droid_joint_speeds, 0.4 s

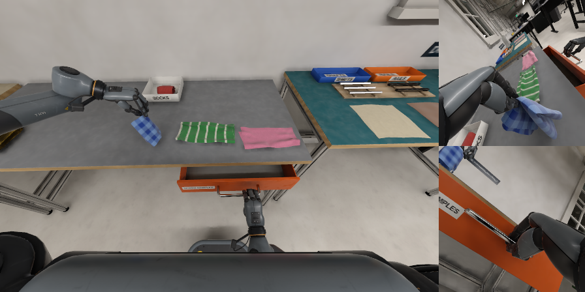R joints -23 37 -50 96 -117 -60 138, 356 -117 720, 84 2 -54, 54 2 84, 0, tips 17 41 122, 24 53 125, 6 51 123, -13 54 121. L joints 68 83 -87 74 -15 63 81, 596 307 974, 10 -29 -95, -27 91 -31, 0, tips 16 -37 124, 24 -51 125, 6 -50 124, -13 -48 121. Torso joints 612. Base. Head 0 52. Camera 126 0 1360, 61 0 -79, 0 -100 0

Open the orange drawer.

[-0.15, 0.08, -0.09, 0.05, -0.08, -0.16, 0.02, 1.00, 0.000, 0.000, 0.000, 0.000, 0.000, 0.000, 0.000, 0.000, 0.000, 0.000, 0.000, 0.000, 0.00, 0.00, 0.00, 0.00, 0.00, 0.00, 0.00, 1.00, 0.000, 0.000, 0.000, 0.000, 0.000, 0.000, 0.000, 0.000, 0.000, 0.000, 0.000, 0.000, 0.000, 0.000, 0.000, 0.000, 0.00, 0.00]
